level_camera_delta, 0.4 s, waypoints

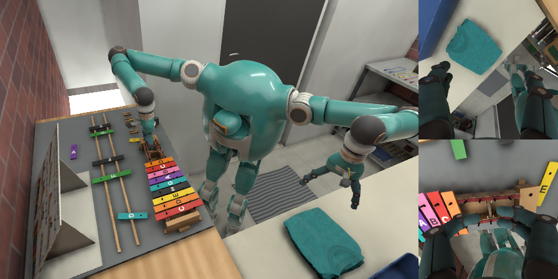R -200 718 787, 1 100 -1, -34 1 94, 26, tips 0 -22 130, 12 21 130, -12 21 131. L 400 566 456, 0 100 0, -89 0 46, 126, tips 0 75 145, 12 -74 147, -12 -74 147. Base. Camera 1646, 5 65 76, 100 -8 0

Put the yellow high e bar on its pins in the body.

R411513616501514502501t500500500i500500500m500500500 L500500500500500500500 B500500500
